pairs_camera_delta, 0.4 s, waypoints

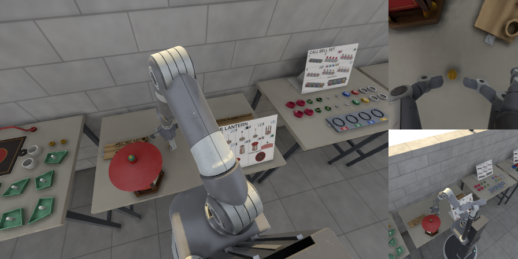R -165 86 1006, -9 62 78, -54 -69 48, 40, tips 0 -33 158, 30 124 157, 0 31 160, -30 125 157. Base. Camera 1681, 0 -58 -81

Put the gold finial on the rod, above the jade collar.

position x=+3 y=+18 z=+28 rotation rx=+0.1 ry=-0.5 rz=+0.3 grip=-1 thumb thumb_x=+0 thumb_y=+0 thumb_z=+0 index index_x=+0 index_y=+0 index_z=+0 middle middle_x=+0 middle_y=+0 middle_z=+0 ring ring_x=+0 ring_y=+0 ring_z=+0 | base forward=+0 left=+0 turn_left=+0.0
